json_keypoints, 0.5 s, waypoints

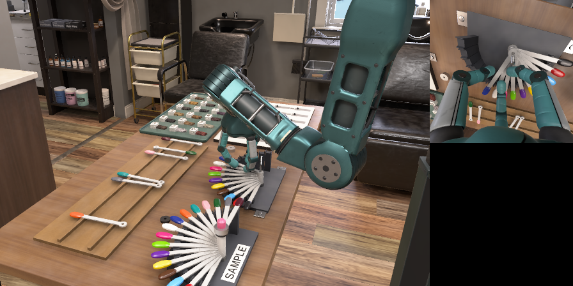R 292 -211 958, -3 -13 -99, 46 88 -12, 25, tips 0 -23 153, 17 10 151, -17 10 152. Base. Camera 208 641 1401, 16 -90 -42, -98 -18 0
{"arm": {"points": [295.4, -196.0, 1077.0, 282.0, -230.9, 960.8, 302.6, -191.8, 955.3], "thumb": [0.0, -22.5, 152.8], "index": [17.1, 9.9, 151.4], "middle": [-16.9, 9.8, 151.6]}, "base": [0.0, 0.0, 0.000]}

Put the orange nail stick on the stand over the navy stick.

{"arm": {"points": [325.1, -171.2, 1094.9, 314.2, -212.1, 978.8, 332.7, -156.9, 972.4], "thumb": [0.0, -27.5, 152.8], "index": [24.7, 14.3, 152.2], "middle": [-24.6, 14.3, 152.3]}, "base": [-0.2, 0.0, 0.000]}
